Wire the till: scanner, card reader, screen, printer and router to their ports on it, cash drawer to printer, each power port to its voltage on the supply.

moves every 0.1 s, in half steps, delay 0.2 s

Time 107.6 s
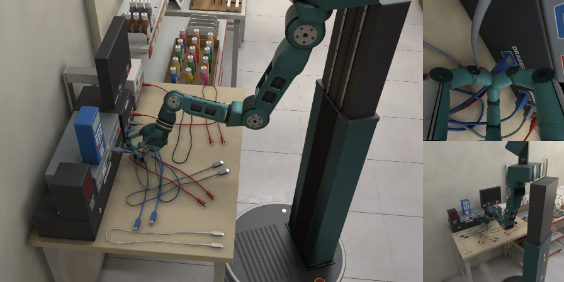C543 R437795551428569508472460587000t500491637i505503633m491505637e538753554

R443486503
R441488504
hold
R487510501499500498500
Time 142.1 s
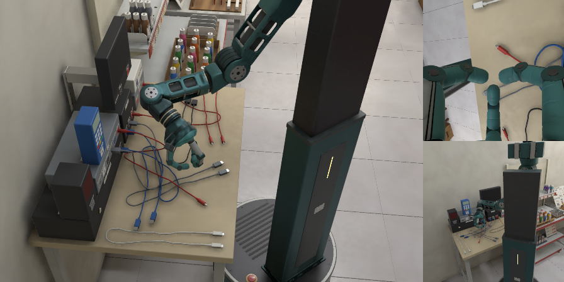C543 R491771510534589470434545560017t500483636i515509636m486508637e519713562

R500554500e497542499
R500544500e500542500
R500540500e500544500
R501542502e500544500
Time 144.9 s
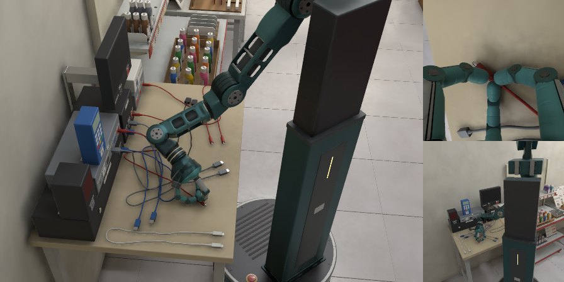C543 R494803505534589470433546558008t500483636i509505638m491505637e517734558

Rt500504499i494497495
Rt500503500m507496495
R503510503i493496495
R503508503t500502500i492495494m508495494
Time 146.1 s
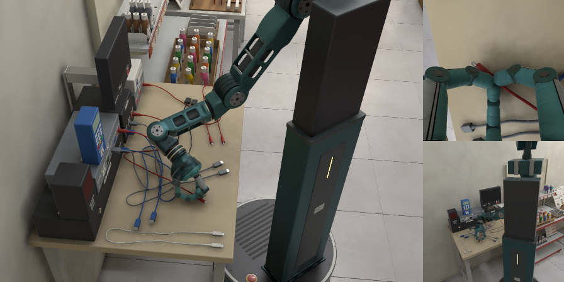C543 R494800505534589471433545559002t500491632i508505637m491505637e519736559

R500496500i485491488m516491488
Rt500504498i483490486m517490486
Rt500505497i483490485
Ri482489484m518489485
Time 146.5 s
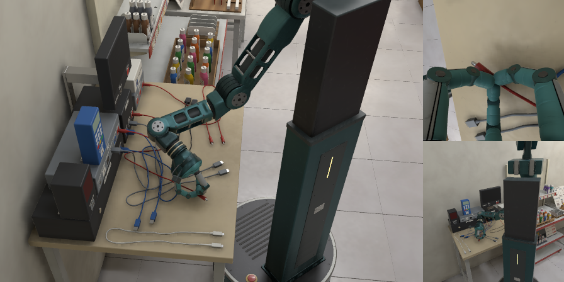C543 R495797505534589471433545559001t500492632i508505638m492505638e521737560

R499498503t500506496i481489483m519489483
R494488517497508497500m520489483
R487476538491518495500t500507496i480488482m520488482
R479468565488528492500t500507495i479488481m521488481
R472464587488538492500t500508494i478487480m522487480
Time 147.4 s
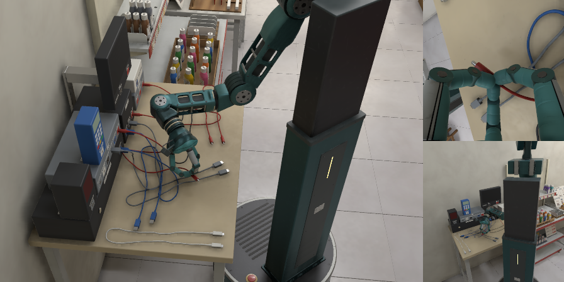C543 R488789522528584454454554570000t500493633i508505639m492505638e529744574

R460478643497580497500i475486475m525485475
R458484644499584496500t500511491i474485474m526485474
R455492641499584498500i474485473m526485473
R455500641501584497500t500512490i473485472m527485472
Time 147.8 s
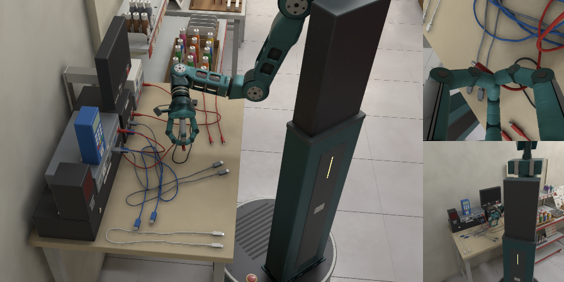C543 R480783550501581442496558581000t500494633i508504639m492505639e543749585

R453508642501584497500i473484470m527484471
R453512642499586498500t500513489i472484470m528484470
R455520641499586498500
R454528639497584499500
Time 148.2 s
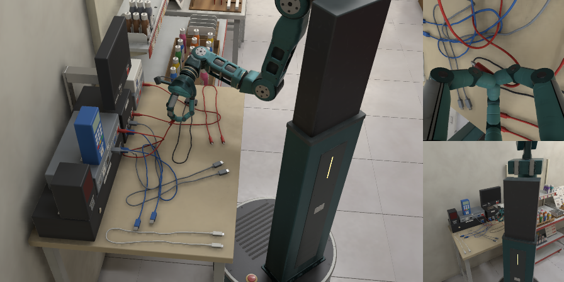C543 R471782579470581449543559568000t500494633i508504639m492505639e552751587

R456536638497582499500
R457542634499578498500
R458550620503570497500
R458554605507562497500
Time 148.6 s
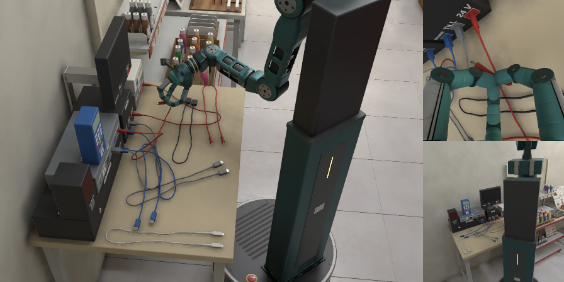C543 R462786608447580471574560531000t500494634i508505639m492505639e556751588

R461554580511550496500
R463550558510538494500
R460530533507520495500
R461512516
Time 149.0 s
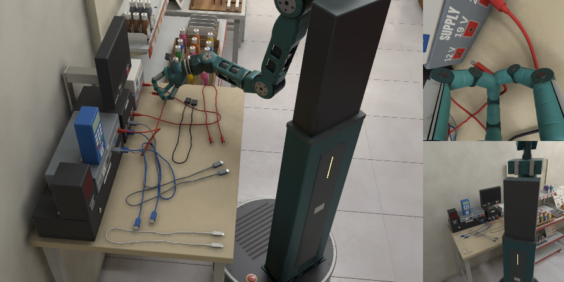C543 R454796631442581498581558497000t500494634i508504639m492505639e552750590

R474502504
hold
hold
hold
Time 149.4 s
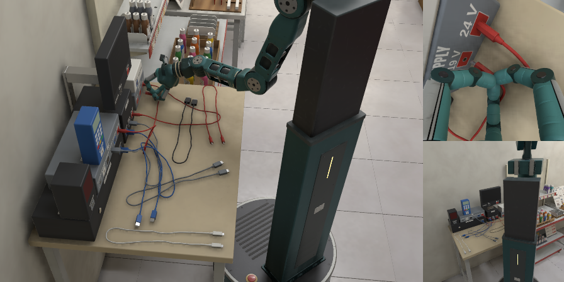C543 R446800635444583505582556492000t500494634i508504639m492505639e546749594

hold
hold
hold
hold
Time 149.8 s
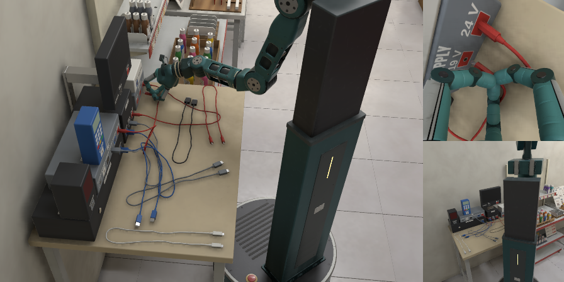C543 R446800635444583505582556492000t500494634i508504639m492505639e546749594

hold
hold
hold
hold
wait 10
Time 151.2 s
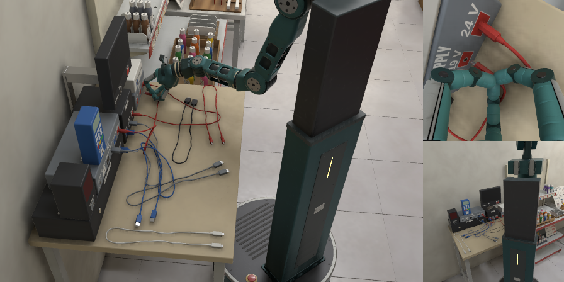C543 R446800635444583505582556492000t500494634i508505639m492505639e546749594

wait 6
R494496496500500494500
R489492494499500487500
R488492496
R491498499
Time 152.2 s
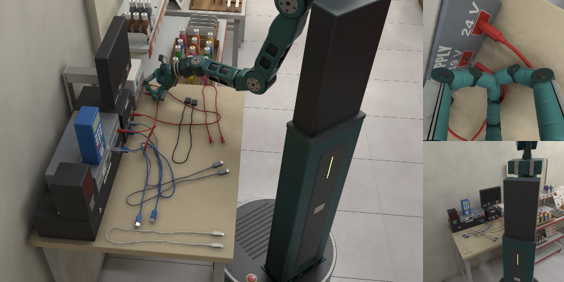C543 R446800635446584505584554492000t500494634i508505639m492505639e545749594

R494502500
R494498502
R494498500
R492498501
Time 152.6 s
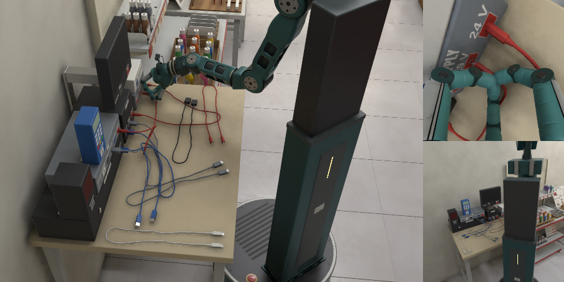C543 R444800634449586505585552492000t500494634i508505639m492505639e543748595

hold
hold
R496496501501500508500
R498494501502500516500
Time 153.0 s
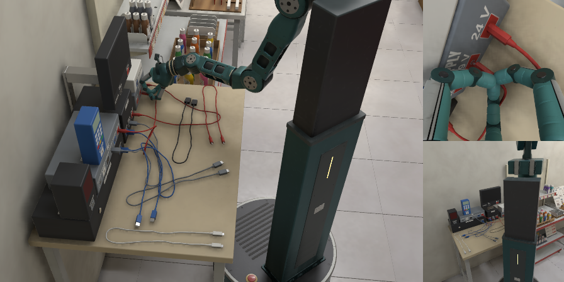C543 R444800635449586505585552492000t500494634i508505639m492505639e542748595

R498494501502500521500
R498494501502500521500m528484470
R498492501503500523500t500513488
R499492503503500523500
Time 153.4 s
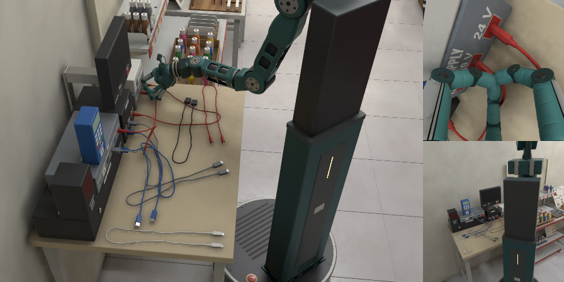C543 R443799634440580505580560492000t500495634i508505639m492505639e545748594

R501492502503500523500i471483469
R499492503502500521500
R496494501501500514500
R493496503m529483470
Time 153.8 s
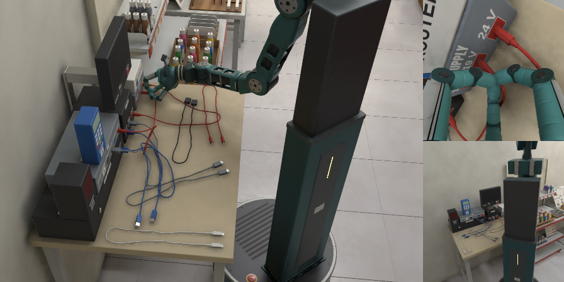C543 R443797634429570506570571494000t500495634i508505639m492505639e547749593

R488498503
R484496502
R479494502
R479494502
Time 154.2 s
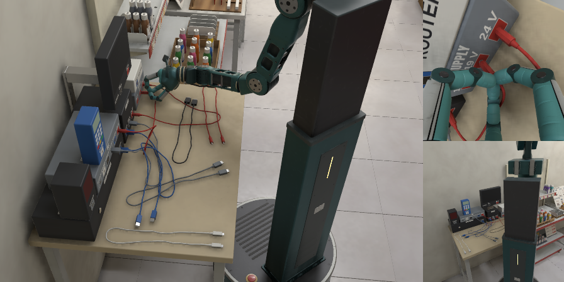C543 R443797635426567507567574494000t500495634i508505639m492505639e547749593

R479492502m529483469
R498502501500500500500
hold
Rt500514487
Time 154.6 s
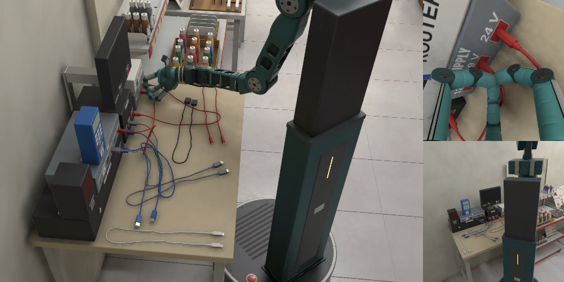C543 R442798635427567507567574493000t500495634i508505639m492505639e546749594

hold
hold
Rt500513488i472484470m528484471
Rt500506493i481489481m519489481
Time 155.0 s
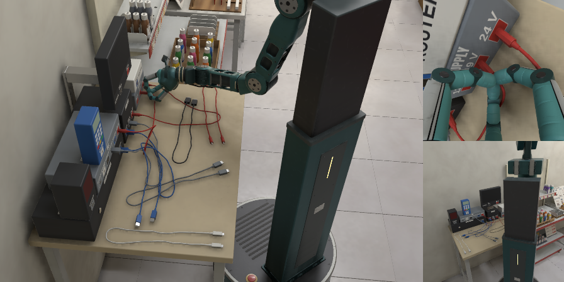C543 R442798635427568507567574493000t500495635i508504640m492505639e546749593

R497500499t500494500i498499493m502499493
Rt500488502i508504497m493504497
Rt500488502i509505497m491505497
Ri509505500m491505500
Ri504502500m493504500
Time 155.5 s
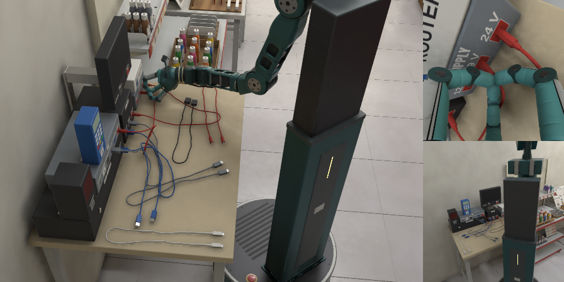C543 R442798635426567507567574494004t500489635i509505636m491505636e546749594

Ri501501501
Rm497502501
R502500499
Rm499500501
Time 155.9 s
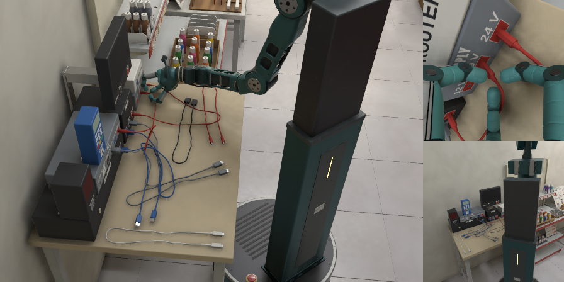C543 R442798635426567507567574494022t500481636i516509636m482510635e546749594

R504498500m500500501
R506496500m501499501
R508492499
R513486499m502499500
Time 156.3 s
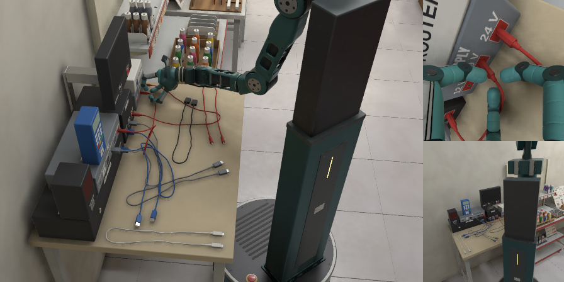C543 R442798635427567507567574494023t500481636i516509636m481511636e547749593

R522476500
R531466496502498499500i499500500
R536464492509494494500t500504498i493496496m506496496
R539470484515490490500t500501500i499499499m501499499
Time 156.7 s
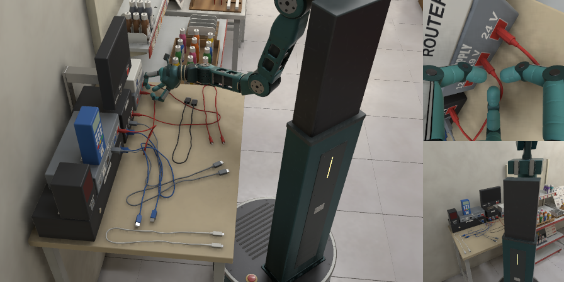C543 R445795634427568507567574494021t500481636i516509637m483510637e550750591

R542478481520486481500t500505497i493496495m508496495
R543486478524484475500t500499501i501500501m499500501
R546494475528482467500i502501502m498501502
R549502472527482461500t500498502
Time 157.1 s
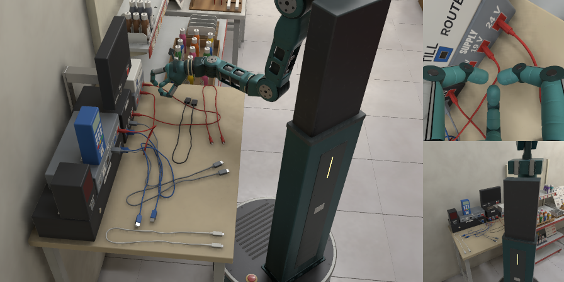C543 R453789631431572509573569505014t500484635i512507634m487507634e557751586

R549504472528484457500
R551508471527486455500
R553510472526488453500
R554510474526492453500
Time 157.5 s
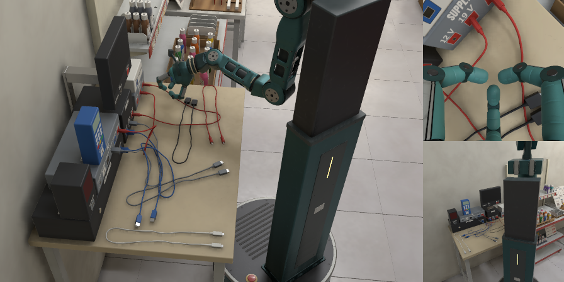C543 R464789626451585517586545525016t500483636i514508636m486508636e561752583

R552508475524496454500
R550508475522500457500
R546508480519502462500
R540506482518502469500
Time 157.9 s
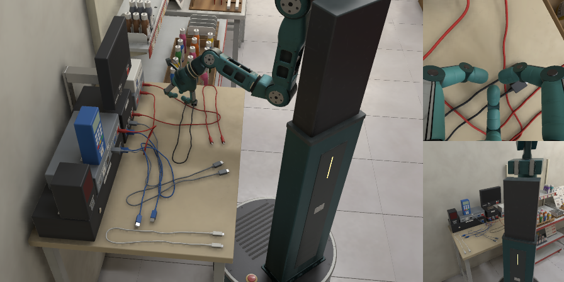C543 R476791621479593531593509536017t500483636i514508636m485508636e562752581

R531504485516502474500
R523504488512502480500
R513502495
hold
